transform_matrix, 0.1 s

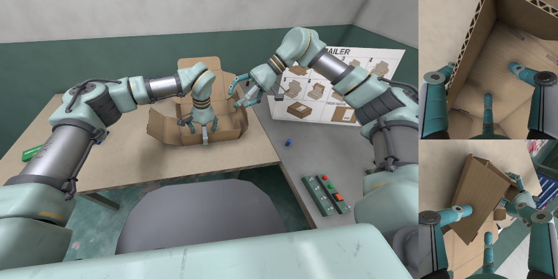R 535 -163 142, -3 65 -76, -4 76 65, 69, tips 0 -40 141, 38 22 145, -38 22 145. L 490 -27 18, -4 -1 -100, 46 89 -3, 82, tips 0 49 146, 42 -25 147, -42 -25 146. Base. Head -6 52. Camera 96 -9 482, 61 -6 -79, -11 -99 0
right matrix: -0.999 -0.036 -0.032 0.535 -0.048 0.755 0.654 -0.163 0.001 0.655 -0.756 0.142; gripper: 0.069; thumb: 0.000 -0.040 0.141; index: 0.038 0.022 0.145; middle: -0.038 0.022 0.145
left matrix: -0.885 0.464 -0.038 0.490 0.465 0.885 -0.012 -0.027 0.028 -0.028 -0.999 0.018; gripper: 0.082; thumb: 0.000 0.049 0.146; index: 0.042 -0.025 0.147; middle: -0.042 -0.025 0.146
base: 0.000 0.000 0.000
head: -0.106 0.906

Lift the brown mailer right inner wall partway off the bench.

right matrix: -0.999 -0.034 -0.035 0.538 -0.048 0.713 0.700 -0.207 0.001 0.701 -0.713 0.175; gripper: 0.062; thumb: 0.000 -0.034 0.138; index: 0.036 0.021 0.144; middle: -0.036 0.021 0.144
left matrix: -0.886 0.458 -0.070 0.491 0.459 0.888 -0.002 -0.025 0.061 -0.034 -0.998 0.003; gripper: 0.081; thumb: 0.000 0.044 0.147; index: 0.041 -0.024 0.147; middle: -0.051 -0.020 0.148
